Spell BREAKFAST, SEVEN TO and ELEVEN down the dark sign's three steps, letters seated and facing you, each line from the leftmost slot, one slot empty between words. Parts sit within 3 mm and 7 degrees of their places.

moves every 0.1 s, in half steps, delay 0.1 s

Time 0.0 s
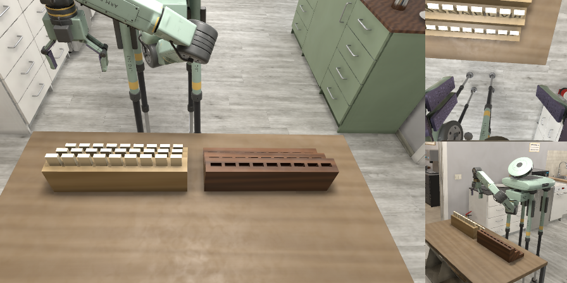C548 R418619420500600500401500490120e497601430

hold
B501502499
B505508498
B510516496
B516525494
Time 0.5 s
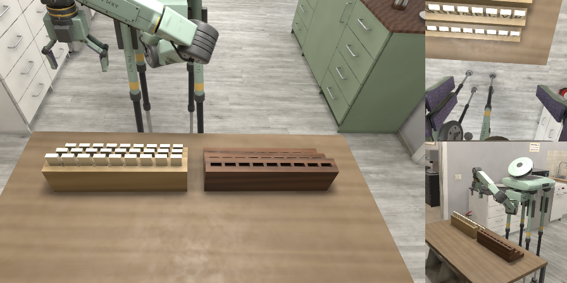C548 R419619419500600500400500490120e498601429

B520531493
B522535492
B524538491
B525539490
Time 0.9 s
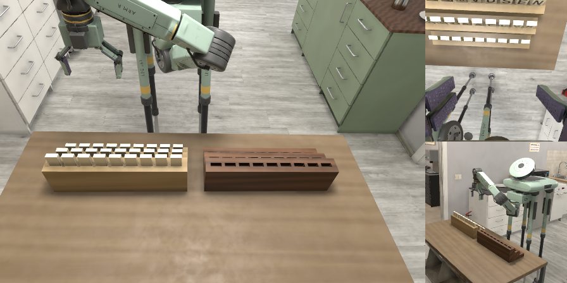C548 R431619413500600500400500492120e508601422

B524537490
B521534491
B518529493
B515523494
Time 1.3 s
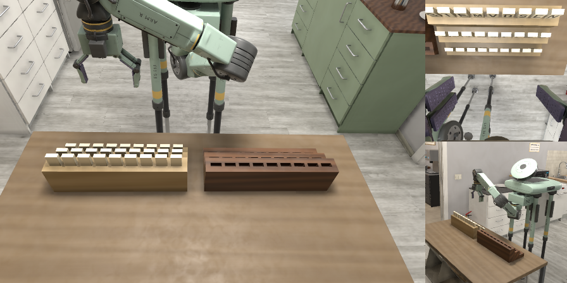C548 R444619405500600500400500495120e521601412

B510516496
B505508498
hold
hold
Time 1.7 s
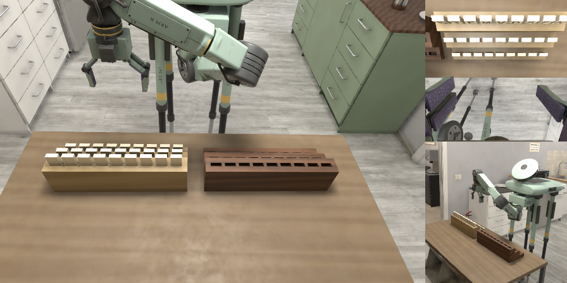C548 R448619402500600500400500496120e527601407

hold
hold
R496502497500484500460
R490506494500468500460
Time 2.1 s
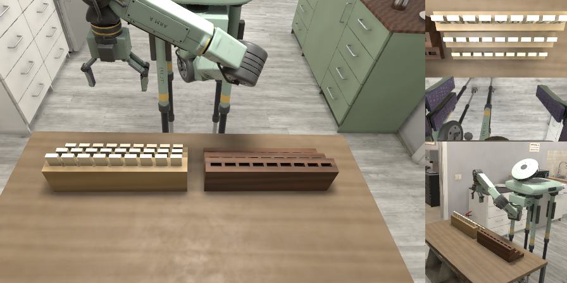C548 R448619402500600500400500495120e527601407

R481510490500462500460
R470514487500462500460
R463520482500462500460e476490497
R457522480500462500460e467506481
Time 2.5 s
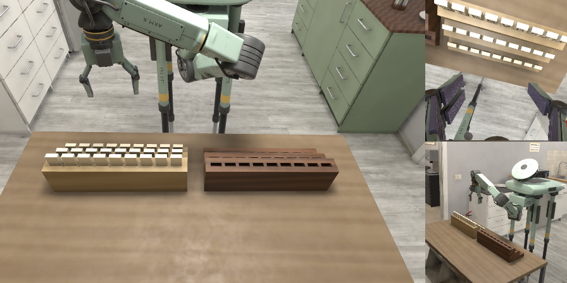C548 R443622400500600500406500467095e526598409

R455524479498462501460e464508481
R453524476498462501460e461512478
R453524476498462501460e458516477
R454524478501462502460e462510484
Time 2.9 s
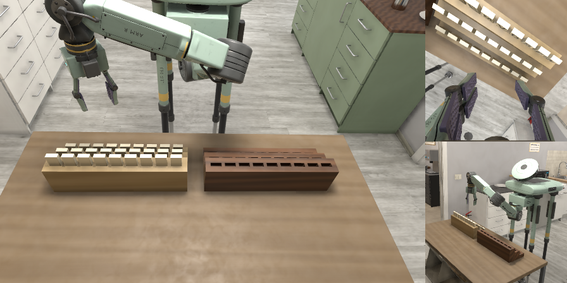C548 R433627395500600500418501442059e518599405

R454526478501462502464e463508486
R454524478498462501500e457518480
R454524478498462501500e458518482
R454526478498462501500
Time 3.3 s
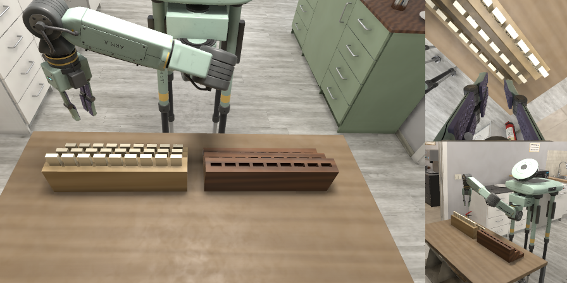C548 R423632390500600501438501421023e508602401

R455526477498462501500
R455526477498462501500e460512490
R456530478500462500500e458528482
R459534479500462500500e463524486
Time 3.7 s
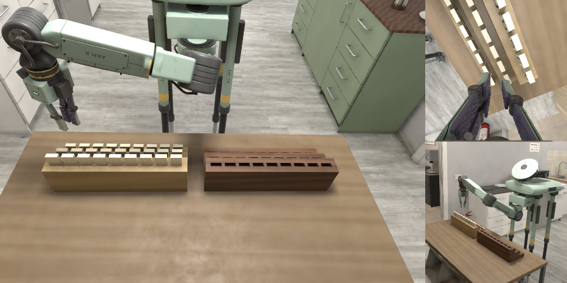C548 R414638385500600500463500407018e500604399

R465536482498462501500
R473536488498462501500
R482536492498460501500
R491530496498464501500
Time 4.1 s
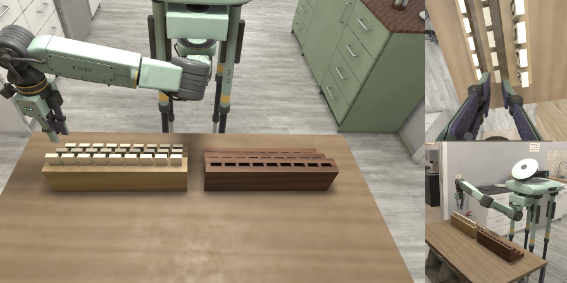C548 R407646382501600500491500400018e493607397

R497520499501478502500
R500512500501494502500
hold
hold
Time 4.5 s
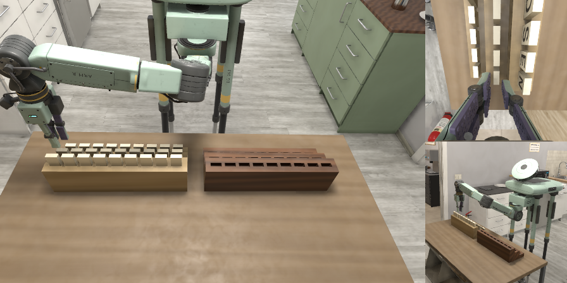C548 R406650381500600500504500400018e493608397

hold
hold
R500520500
R500542500
R499552498
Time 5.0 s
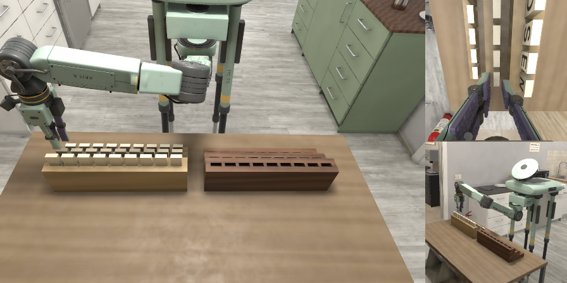C548 R406652382500600500504500400018e493609396

R499548498
R498538501
R501530502
R500516500
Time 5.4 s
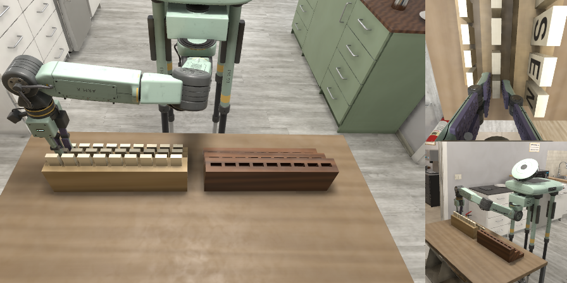C548 R406662381500600500504500400018e494613394

hold
hold
R500500500500500500482
hold
hold
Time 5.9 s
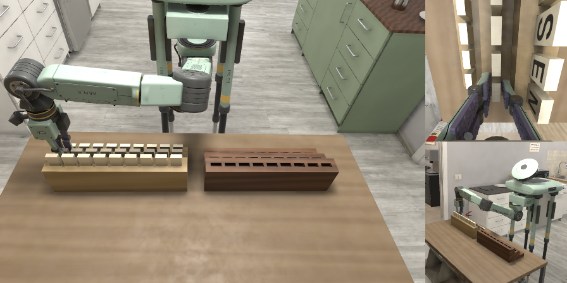C548 R406663381500600500504500400018e495614394

hold
hold
hold
R500496500
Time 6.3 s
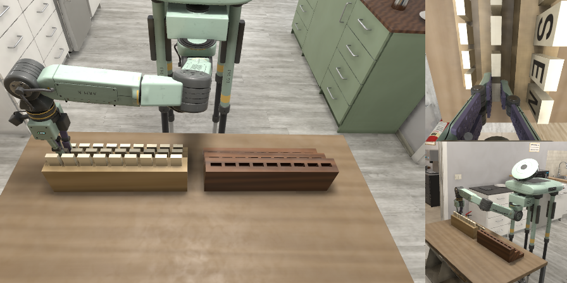C548 R406663381500600500504500400011e495614394

R500482500
R500466500
R500452500
R503440501
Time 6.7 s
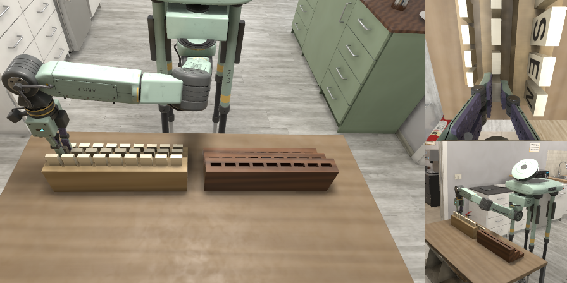C548 R406660381500600500504500400011e494612395

R514424501
R534420500
R567434498
R597462497
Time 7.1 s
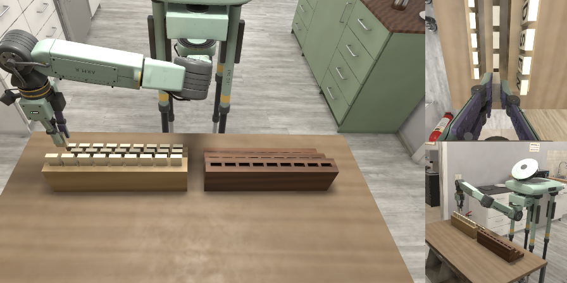C548 R409644381500600500504500400011e495606398

R613482498
R616494496
R619500497
R619502497
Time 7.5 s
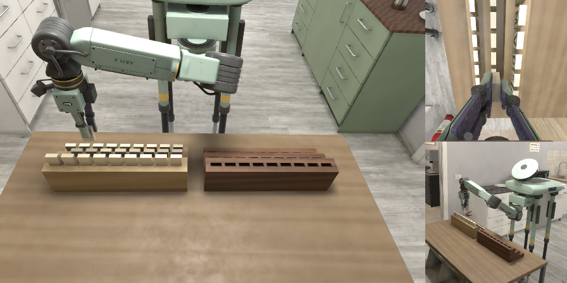C548 R431639381499600499504499400011e516604401

R617500498
R617500498
R619502497
R619502497
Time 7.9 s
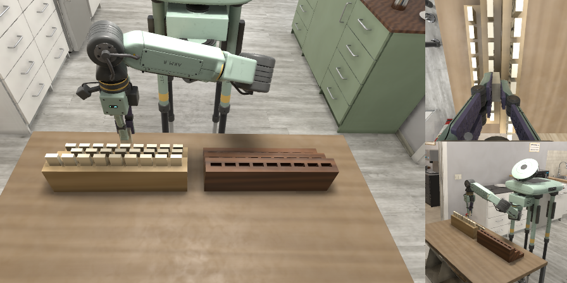C548 R456639380499600500504500400011e537608408

R616502496
R617500498e576514561
R616500496e571504571
R617500498e564504572
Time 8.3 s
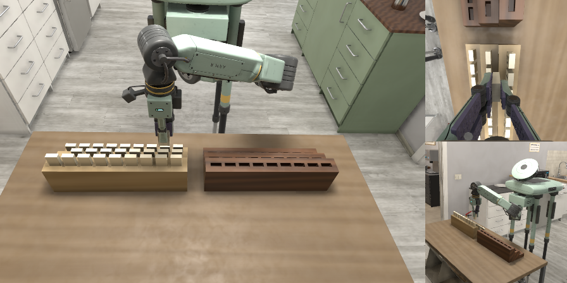C548 R481639380499600500504500400011e555613419

R614502497e557496579
R617500498e550500575
R615498499e540498574
R614500497e535496572
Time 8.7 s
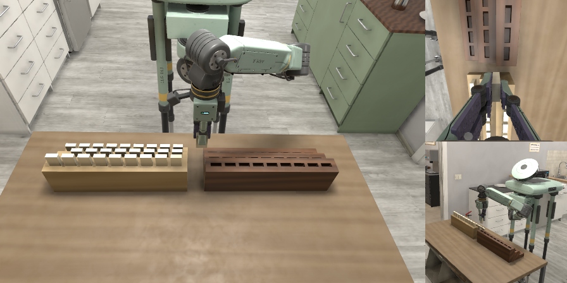C548 R506639379499600500504500400011e568613435

R616500496e528500564
R617500498e522492565
R616500496e517494557
R614498497
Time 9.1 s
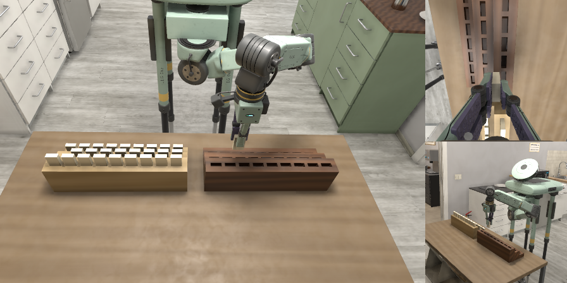C548 R531639379499600500504500400011e574613450

R616500496e512504539
R614502497e504488537
R613498498e503492526
R617498498
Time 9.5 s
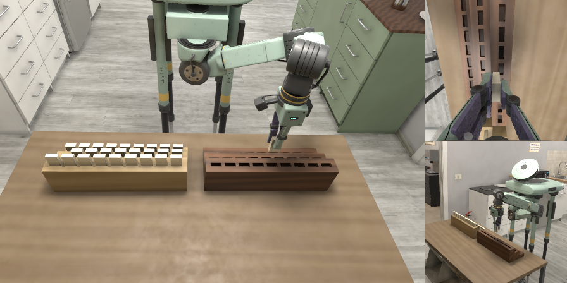C548 R556639378499600500504500400011e576612459

R614502497
R612506496
R607518496
R591530496
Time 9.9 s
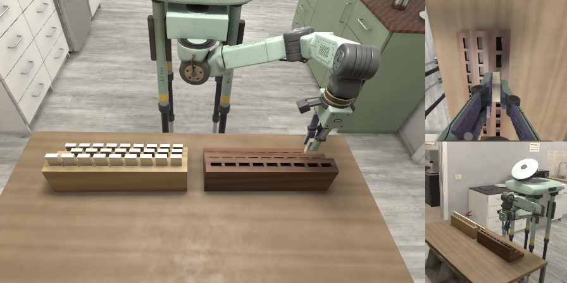C548 R581639378499600500504500400011e578614460

R557538496
R520536496
R501522497
R499508498
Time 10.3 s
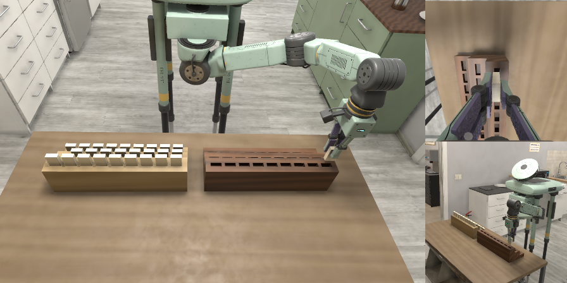C548 R594646377500600500504500400011e579618460

hold
hold
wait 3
R497500499
hold
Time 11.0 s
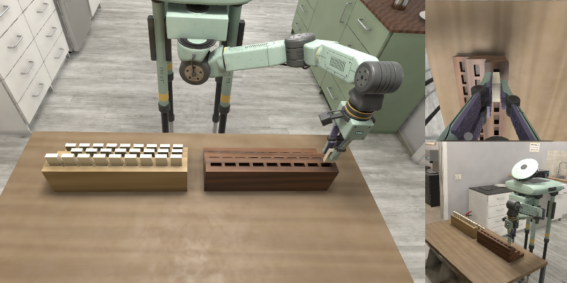C548 R594647377500600500504500400011e579619460

hold
hold
R502502499
R503506501e498494505
R503510501e498492508
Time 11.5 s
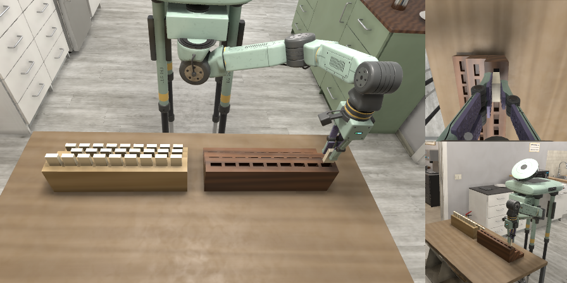C548 R593647377500600500504500400011e579619460

R502510499e498494505
R500512500e500498504
R500512500e501500506
R501512502e501500506
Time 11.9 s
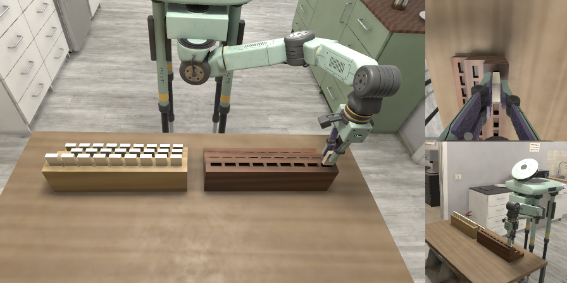C548 R594649377500600500504500400011e579618461

R500510500e500500504
R500510500
R500512500
R500512500
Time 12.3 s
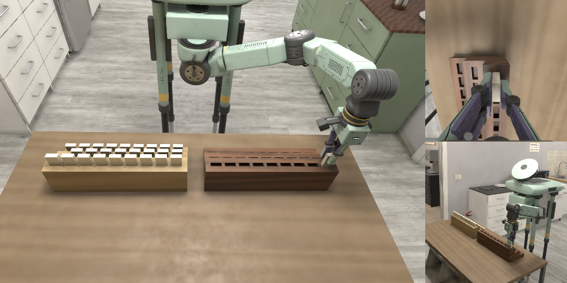C548 R594652377500600500504500400011e579618462

R500512500
R500510500
hold
hold
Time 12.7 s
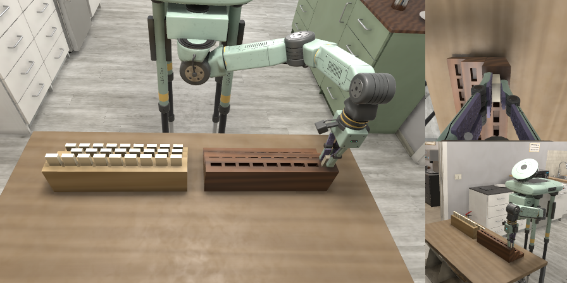C548 R594654377500600500504500400011e580619462

R500502500500500500510
R500502500500500500507
hold
hold
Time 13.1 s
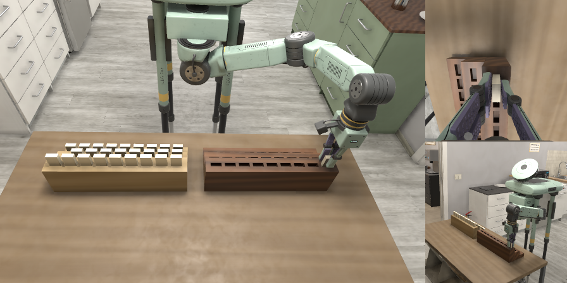C548 R594655377500600500504500400018e580619463

R500490500
R500468500
R491446500
R472426504
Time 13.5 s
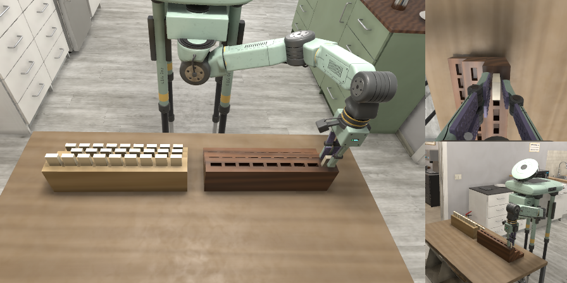C548 R594652377500600500504500400018e579618462

R447430506
R414456510
R394486515e500496513
R385502515
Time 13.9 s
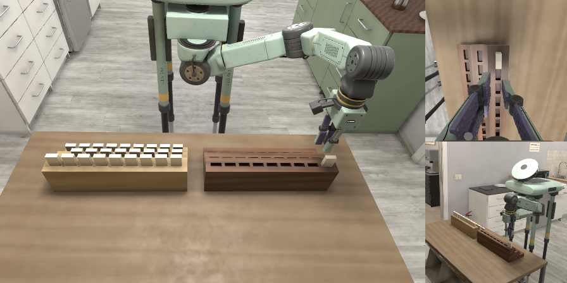C548 R583639378500600500504500400018e576611462

R387510514
R385514515e503506496
R383514516
R385514515
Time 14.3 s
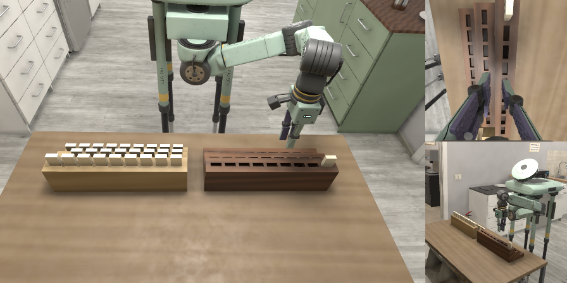C548 R559640381501600500504500400018e577611464

R382512514
R387512514e493496470
R386514512e491500459
R382514514e488502449
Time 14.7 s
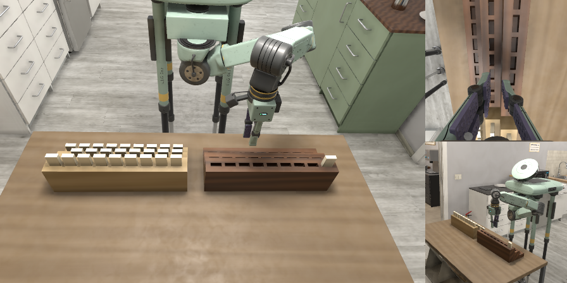C548 R534642385501600500504500400018e575610460

R385512515e481494449
R387512514e473482451
R384512513e469486439
R384512513e466500425
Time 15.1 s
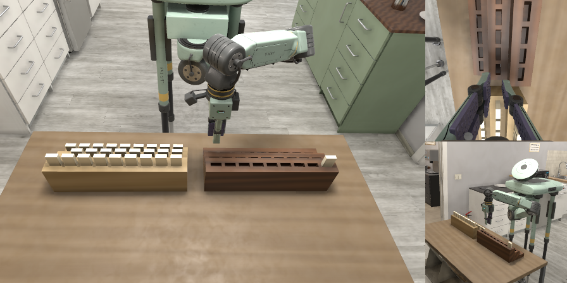C548 R510645388501600500504500400018e571607449

R387512514e462508418
R385514515e453508414
R384514513e442508411
R386512512e434510413
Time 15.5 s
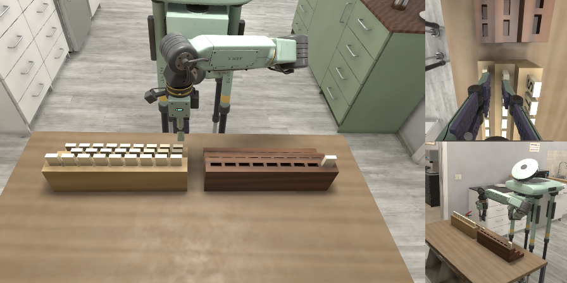C548 R485648391501600500504500400018e562607432

R384512513e426498422
R383514516e417508420
R392526516e420512428
R406544511e428526435
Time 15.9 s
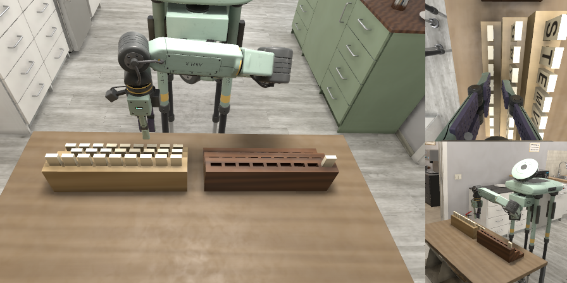C548 R461650394501600500504500400018e546608414

R431552508e444542444
R462550505e472540465
R489536501e496522489
R500518500e504510498
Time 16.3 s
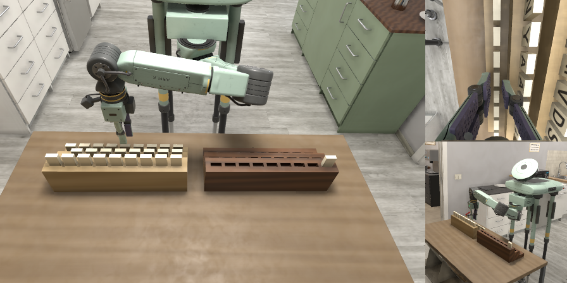C548 R445660396501600500504500400018e534614403

hold
hold
R499524498
R499548498
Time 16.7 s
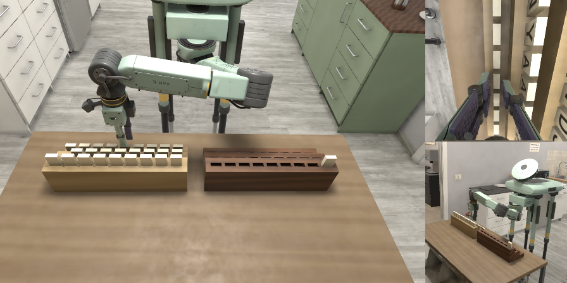C548 R445663396500600500504500400018e534616403

R499548498
R500532500
R500516500
hold
